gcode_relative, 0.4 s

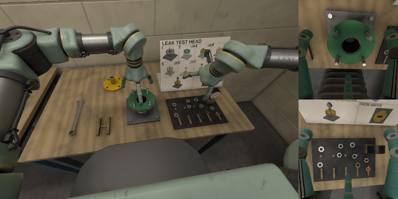R 476 -321 997, 47 -11 -88, -46 -88 -14, 142, tips 0 -82 147, 71 41 147, -71 41 147. L 490 -16 979, 3 -2 -100, 54 -84 3, 142, tips 0 82 147, 71 -41 147, -71 -41 147. Base. Head -8 52. Camera 101 -14 1392, 61 -9 -79, -14 -99 0

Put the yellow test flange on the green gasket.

T2 G91 G1 X49.3 Y46.0 Z4.3 A-5.4 B-6.7 C13.7 S142.1
